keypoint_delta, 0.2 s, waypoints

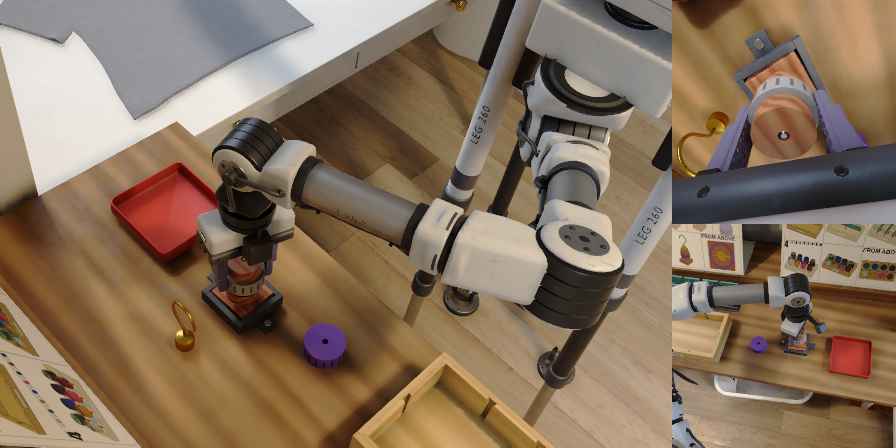R -19 875 619, 0 100 0, 88 0 48, 54. Base. Camera 1784, 9 77 63, 99 -12 0

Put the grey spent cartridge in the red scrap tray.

R500470500509500505491500495 B500500500
